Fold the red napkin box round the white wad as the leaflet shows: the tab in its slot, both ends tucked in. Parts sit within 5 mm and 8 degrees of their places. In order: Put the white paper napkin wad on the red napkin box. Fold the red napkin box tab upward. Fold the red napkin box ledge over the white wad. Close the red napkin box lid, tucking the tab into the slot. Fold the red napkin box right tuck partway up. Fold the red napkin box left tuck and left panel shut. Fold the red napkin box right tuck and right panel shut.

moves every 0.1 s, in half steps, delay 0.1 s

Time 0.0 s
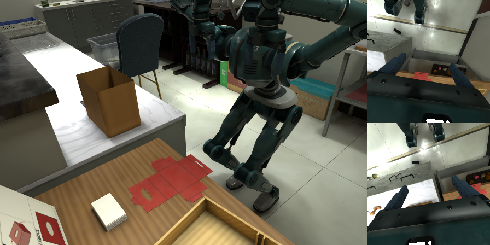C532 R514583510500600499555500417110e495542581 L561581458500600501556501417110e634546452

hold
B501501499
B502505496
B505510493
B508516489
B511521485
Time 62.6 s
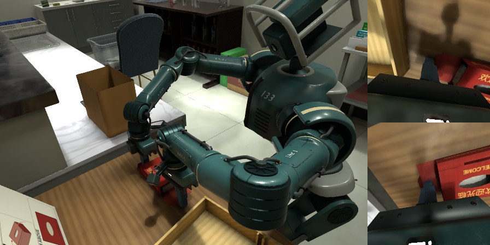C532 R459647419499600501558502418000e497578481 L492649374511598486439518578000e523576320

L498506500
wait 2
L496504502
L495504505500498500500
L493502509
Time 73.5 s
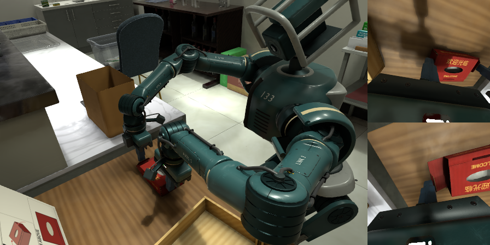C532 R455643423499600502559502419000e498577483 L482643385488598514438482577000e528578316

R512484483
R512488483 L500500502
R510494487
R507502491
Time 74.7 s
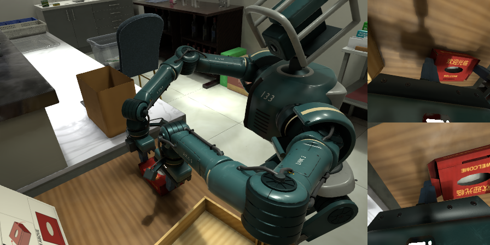C532 R458645419499600501559501419000e497578481 L482643385488598514439481577000e528578315

R507494491
R502488498
R500480502
R500476500
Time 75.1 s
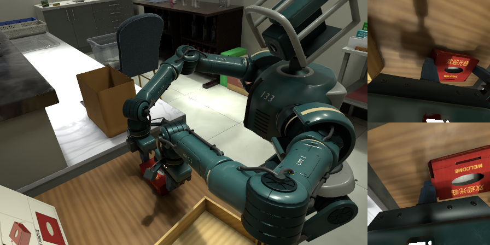C532 R460643417500600501559501419000e498577480 L482643385488598515439481577000e528578315

R503484494
R507492489 L498500502
R510498487 L498500504
R510500487 L495500505
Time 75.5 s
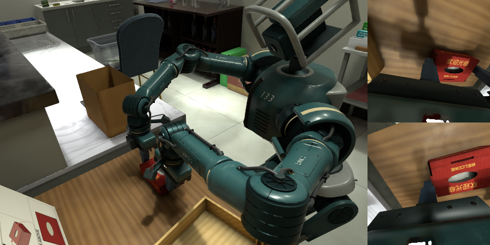C532 R460641416499600501559502419000e498576479 L482643385488598514439481577000e528578316

hold
L498500504
R502500498 L502500498
R498498504 L505498493
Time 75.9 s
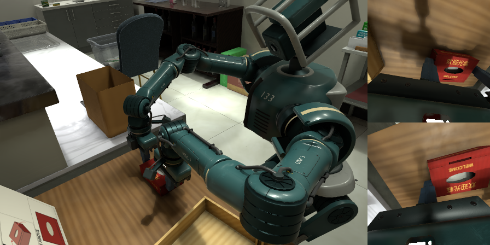C532 R461641416499600502559502419000e499575479 L482643385489598514438482577000e527577316

R490488513 L510488487498500500500
R488476519 L512474483494500497500
R488460517e507476509 L512460485491500493500
R490452513 L510452485489500493500
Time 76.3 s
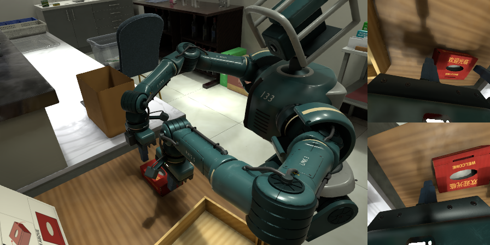C532 R459636418500600501559501419000e499573481 L484638382491599511438485577000e530576315

R493462509 L507462491493500493500
R495480505 L504480497497500496500
L502494498498500498500
hold
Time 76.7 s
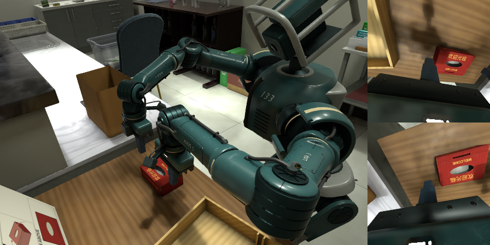C532 R458630420500600501559501419000e500571481 L485633381494600508438490578000e530574315

hold
hold
R497470506500500500540 L503470494495500495540
R493440509500500500540 L507440489489500493540
R491430511500500500540 L509430489487498492540e497460522
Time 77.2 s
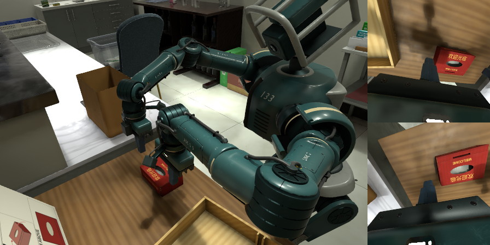C532 R457626420499600501559501419008e501568481 L486628380496600505438493578006e530571317

R493444509500500500540 L507444491487498492540
R495466505500500500540 L503466494493500493540
R498484504500500500540 L502484498497500496540
R500496500500500500540 L500496498498500498540
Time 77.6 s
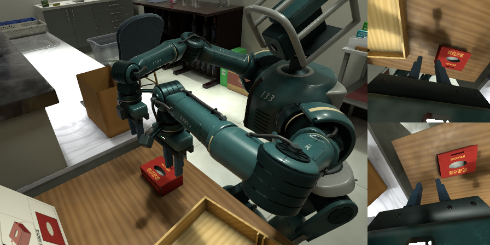C532 R456616422500600501559501419044e502566481 L487618379501600499438502578042e529566319

R500500500500500500532 L500500500500500500534
hold
hold
hold
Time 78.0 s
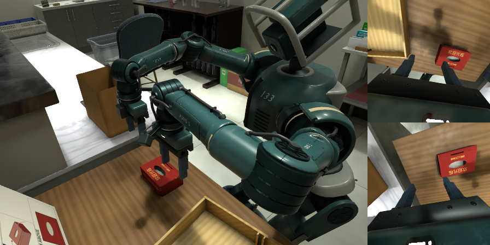C532 R456616422500600501559501419075e502566481 L487618379501600498438502578073e529566319

hold
hold
hold
hold
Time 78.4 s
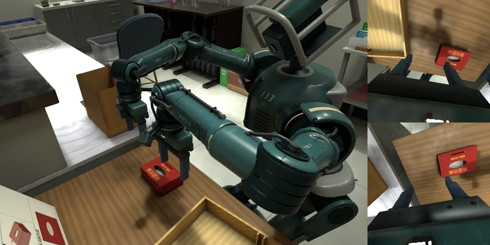C532 R456616422500600501559501419080e502566481 L487618379501600498438502578080e529566319

hold
hold
hold
hold
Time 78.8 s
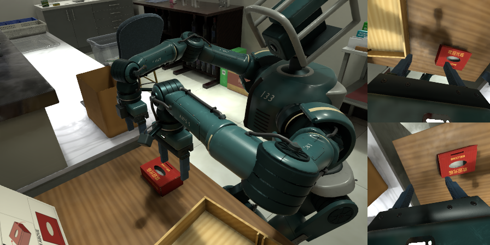C532 R456616422500600501559501419080e502566481 L487618379501600498438502578080e529566319

done
